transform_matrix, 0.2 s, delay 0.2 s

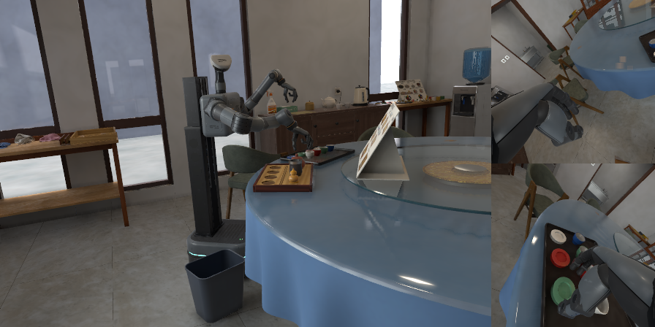R 530 -25 811, 0 0 -100, 89 47 0, 65, tips 17 6 124, 27 88 125, 6 88 125, -13 40 66. L 375 554 1046, -1 0 -100, -99 -11 1, 22, tips 17 -28 123, 25 -66 125, 6 -66 124, -13 -40 67. Base. Camera 820 -2041 1212, -29 93 -23, 96 29 -7
right matrix: -0.466 0.885 0.000 0.530 0.885 0.466 -0.002 -0.025 -0.002 -0.001 -1.000 0.811; gripper: 0.065; thumb: 0.017 0.006 0.124; index: 0.027 0.088 0.125; middle: 0.006 0.088 0.125; ring: -0.013 0.040 0.066
left matrix: 0.113 -0.994 -0.006 0.375 -0.994 -0.113 -0.001 0.554 0.000 0.006 -1.000 1.046; gripper: 0.022; thumb: 0.017 -0.028 0.123; index: 0.025 -0.066 0.125; middle: 0.006 -0.066 0.124; ring: -0.013 -0.040 0.067
base: 0.000 0.000 0.000

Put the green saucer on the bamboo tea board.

right matrix: -0.468 0.883 0.006 0.528 0.883 0.468 0.002 -0.027 -0.001 0.006 -1.000 0.797; gripper: 0.066
left middle: 0.006 -0.067 0.124
